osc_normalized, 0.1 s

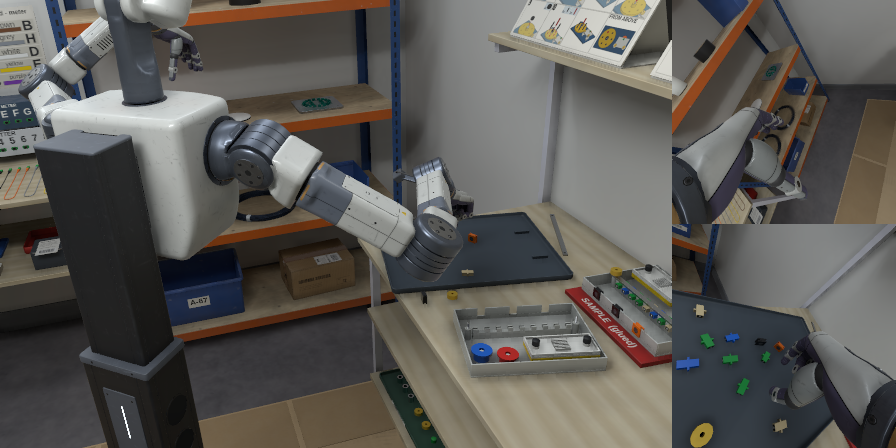R 571 -436 94, 8 -3 -100, 97 -21 8, 24, tips 15 20 125, 15 74 126, 6 44 74, -10 40 66, -21 39 59. L 551 297 464, 0 0 -100, -100 0 0, 96, tips 15 12 123, 21 -106 124, 4 -106 125, -13 -107 122, -28 -104 102. Base. Camera -817 -796 814, 81 40 -44, 41 -91 -6

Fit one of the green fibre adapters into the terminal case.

[-0.016, 0.047, 0.014, 0.008, 0.025, 0.008, 0.50, 0.000, 0.000, 0.000, 0.000, 0.000, 0.000, 0.000, 0.000, 0.000, 0.000, 0.000, 0.000, 0.000, 0.000, 0.000, 0.000, 0.000, 0.000, 0.000, 0.000, 0.000, -1.00, 0.000, 0.000, 0.000, 0.000, 0.000, 0.000, 0.000, 0.000, 0.000, 0.000, 0.000, 0.000, 0.000, 0.000, 0.000, 0.000, 0.000, 0.000]
